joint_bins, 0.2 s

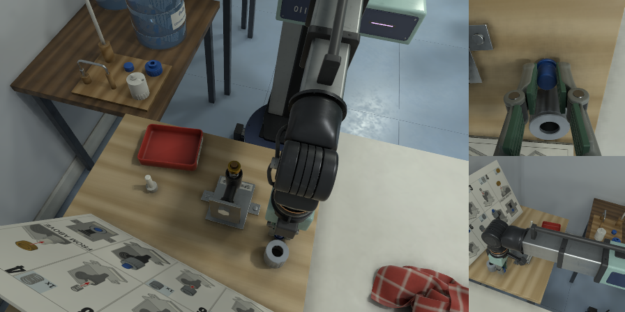R joints -1 85 93 93 0 -85 1, 694 7 26, 0 0 -100, 0 100 0, 18. Torso joints 639. Camera 922 -32 617, -52 -13 -84, -28 96 2

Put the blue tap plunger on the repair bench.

128 128 128 128 128 128 128 44 128
